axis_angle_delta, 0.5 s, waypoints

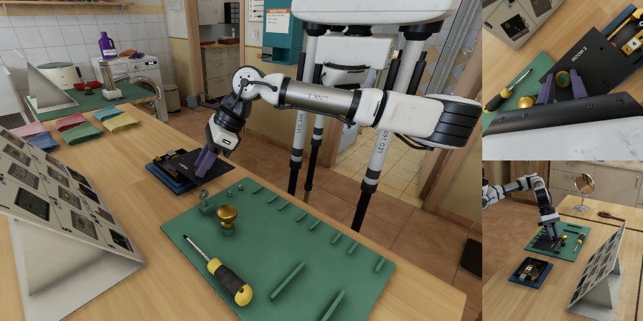R 706 -186 120, 38 -38 -84, -70 -72 0, 29. Base. Camera 1050 165 435, -70 -48 -52, -56 83 -1

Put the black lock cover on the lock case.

position: -4.2 -12.1 -1.4; rotation: -0.91 0.20 -0.36 0.4; gripper: 0.0
base: 0.0 0.0 0.0
